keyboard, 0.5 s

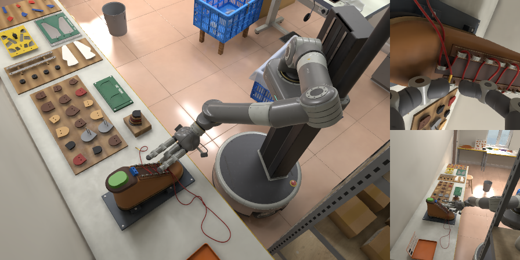R -69 1008 536, -67 57 -48, -29 -79 -54, 10, tips 0 -19 158, 30 125 157, 0 15 160, -30 123 159. Base. Camera 1128, 4 82 57, 100 -5 0

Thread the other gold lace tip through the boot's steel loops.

> d4 r9 w10 i28 q29 j16 x2 thumb 0 2 0 ring 0 1 -1
